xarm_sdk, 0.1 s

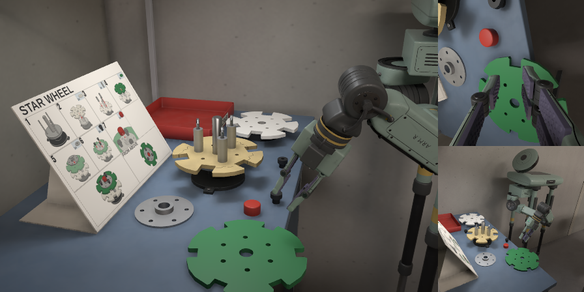R 453 444 962, 46 -12 -88, -85 23 -47, 30. Base. Camera 371 1198 1380, 26 -88 -39, -96 -28 -1
arm.set_servo_cartesian([453.2, 443.7, 962.5, -151.9, 0.2, -105.1])
arm.set_gripper_position(211)
base.move(0.0, 0.0, 0.0)

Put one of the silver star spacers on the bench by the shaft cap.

arm.set_servo_cartesian([480.3, 416.7, 982.5, -163.6, 0.1, -105.1])
